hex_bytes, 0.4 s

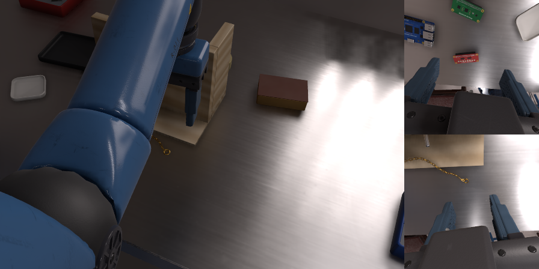R -26 418 426, 0 100 0, 97 0 -26, 54. L -461 400 576, 0 100 0, 88 0 -47, 94. Base. Camera 532, 4 74 67, 100 -5 0

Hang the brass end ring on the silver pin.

8327B292F807806471BE9800800800800800800000800800800
